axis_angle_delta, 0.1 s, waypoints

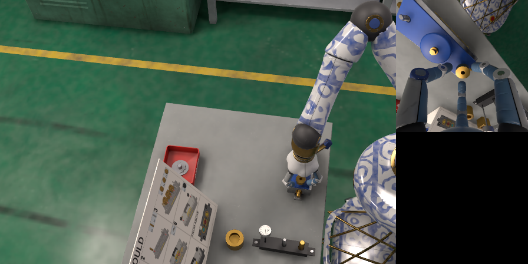R 382 47 82, -1 0 -100, -25 97 0, 43, tips 0 -29 147, 26 14 147, -25 14 147. Base. Camera 417 793 1558, 17 -50 -85, -98 -19 -9

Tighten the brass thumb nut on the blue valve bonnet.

position: 0.0 0.1 0.0; rotation: 0.00 0.00 1.00 26.5; gripper: 4.3; thumb: 0.0 -0.1 0.1; index: 0.0 0.0 0.0; middle: -0.1 -0.1 0.0
base: 0.0 0.0 0.0
